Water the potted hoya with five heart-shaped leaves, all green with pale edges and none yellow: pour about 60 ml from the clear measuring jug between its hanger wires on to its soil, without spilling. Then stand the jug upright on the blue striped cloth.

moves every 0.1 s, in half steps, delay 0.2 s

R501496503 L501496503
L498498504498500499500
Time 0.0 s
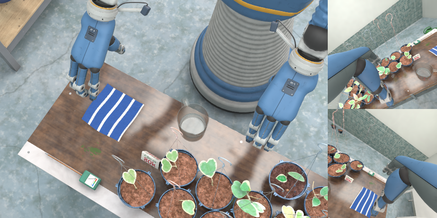C570 R438813400500600500449500414153t526483696i537667699m507668700r478668694e489671501 L564812361500600500551500586154t526517696i537333698m507332700r478331694e621659444

L495500507496502498500
L488510512493504495500
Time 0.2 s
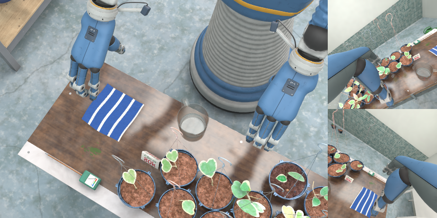C570 R438813400500600500449500414153t526483696i537667699m507668700r478668694e489671501 L564812361500600500551500586154t526517696i537333698m507332700r478331694e621659444

L478518521489508491500
L465530530482512486500
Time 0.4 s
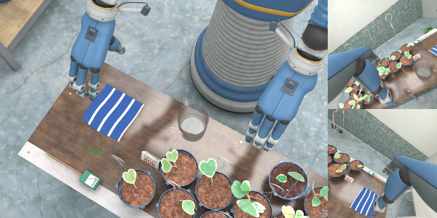C570 R438813400500600500449500414153t526483696i537667699m507668700r478668694e489671501 L564812361501600499551501586154t526517696i537333698m507332700r478331694e620659445

L453540538475516482500
L443550545470518478500e329554571
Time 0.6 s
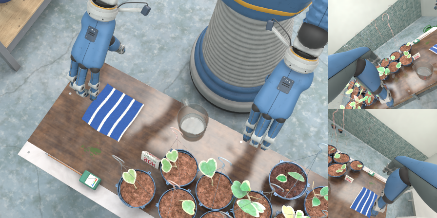C570 R438813400500600500449500414153t526483696i537667699m507668700r478668694e489671501 L562814362503600496553502585154t526517696i537333698m507332700r478331694e616659446

L440554548467520477500e327566579
L442554547468520477500e349572571
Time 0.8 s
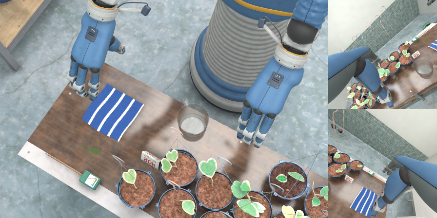C570 R438813400500600500449500414153t526483696i537667699m507668700r478668694e489671501 L558818365508599488557506582154t526517696i537333698m507332700r478331694e605661451

L447550542470518478500e394562536
L453548538474518480500e435550498
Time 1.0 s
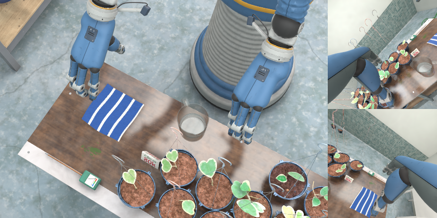C570 R438813400500600500449500414153t526483696i537667699m507668700r478668694e489671501 L553822368514596477563509577154t526517696i537333698m507332700r478331694e590666458

L452552540474518480500e460546463
L451556542472520479500e466552443
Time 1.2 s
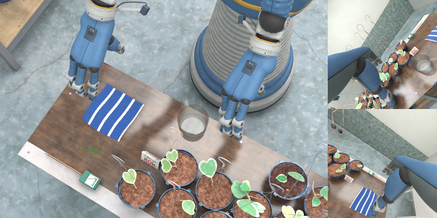C570 R437813401500600500449500414153t526483696i537667699m507668700r478668694e489671501 L548826371519593467567512573154t526517696i537333698m507332700r478331694e578671465

L448560545470520478500e463562431
L447560546469520476500e461574426
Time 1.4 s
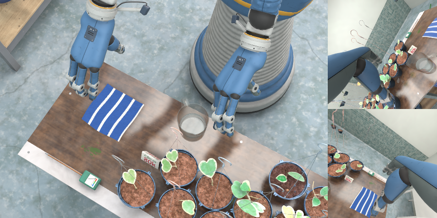C570 R438813400500600500449500414153t526483696i537667699m507668700r478668694e489671501 L543831374523588458572514568154t526517696i537333698m507332700r478331694e574675464

L445560546469522476500e459584421
L445560546471522476500e458596416
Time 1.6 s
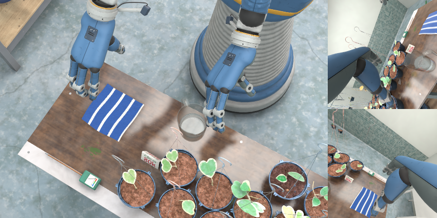C570 R438813400500600500449500414153t526483696i537667699m507668700r478668694e489671501 L539836377526582449577515563154t526517696i537333698m507332700r478331694e571680460

L446560544470522478500e459608414
R504496500 L446562544470522478500e459620414
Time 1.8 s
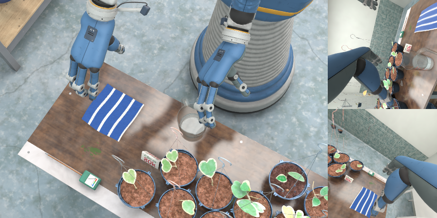C570 R437813400500600500449500414153t526483696i537667699m507668700r478668694e489671501 L534841380529574439581514556154t527517696i537333698m507332700r478331694e567686455

L447562542470522478500e461632419
L447562542470522478500e465640426
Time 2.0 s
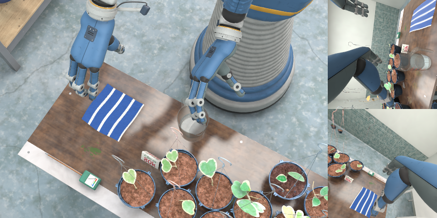C570 R437813400500600500449500414153t526483696i537667699m507668700r478668694e489671501 L529845384530566431586514550154t527517696i537333698m507332700r478331694e563695449

L447562540468522477500e471646432
L449562541468522479500e473656442
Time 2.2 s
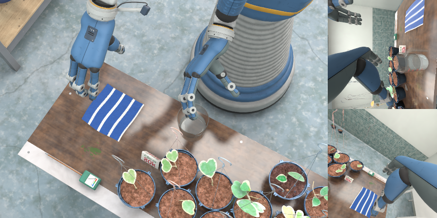C570 R438813400500600500449500414153t526483696i537667699m507668700r478668694e490671501 L524851387530557423589511543154t527517696i537333698m507332700r478331694e559705442

L449562541469522480500e481654450
L453558538471520481500e487648459
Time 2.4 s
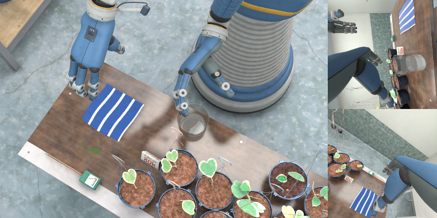C570 R438813400500600500449500414153t526483696i537667699m507668700r478668694e490671501 L519855390529547417592508537154t527517696i537333698m507332700r478331694e556717437

L458552532475518482500e494634469
L467542525480516487500e499606478
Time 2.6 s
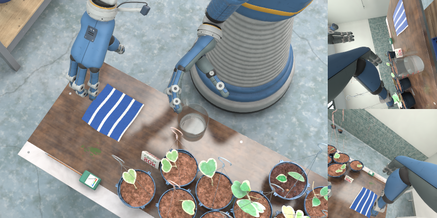C570 R438813400500600500449500414153t526483696i537667699m507668700r478668694e490671501 L515860394527537411595505531154t527517696i537333698m507332700r478331694e553731433

L478528516486514492500e503574484
L488514508493510497500e506544485
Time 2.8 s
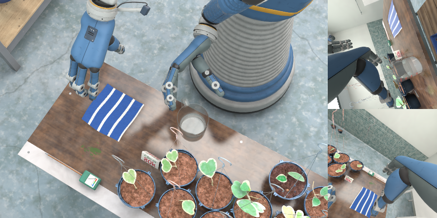C570 R438813400500600500449500414153t526483696i537667699m507668700r478668694e490671501 L511864396526528407596502527154t527517696i537333698m507332700r478331694e552743431

L495504502e508520486
L499500497
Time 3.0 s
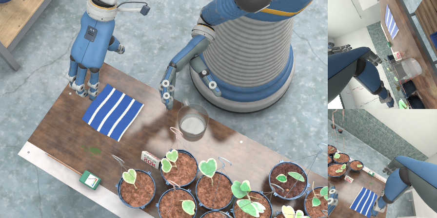C570 R438813400500600500449500414153t526483696i537667699m507668700r478668694e490671501 L509867398523523406597500524154t527517696i537333698m507332700r478331694e552750430

hold
L501498498500502500500
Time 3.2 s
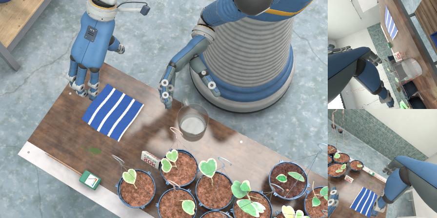C570 R438813400500600500449500414153t526483696i537667699m507668700r478668694e490671501 L508867398522522405597500523154t527517696i537333698m507332700r478331694e552753429

L500496500
hold
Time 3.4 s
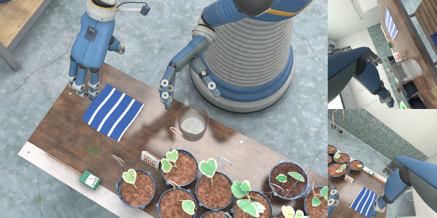C570 R438813400500600500449500414153t526483696i537667699m507668700r478668694e490671501 L508867398522523405598500522154t527517696i537333698m507332700r478331694e553753429

L502498501t500496501i500504501m500505500r500505500
L503502499e507512488
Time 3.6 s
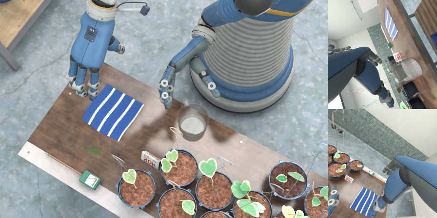C570 R438813400500600500449500414153t526483696i537667699m507668700r478668694e490671501 L508867398521522405598500522154t527517696i537333698m507332700r478331694e553753429

L504510495i500505501m500505500r500505500e514526478
Re490512487 L503524488t500496501i500502500m500501500r500504500e524546465
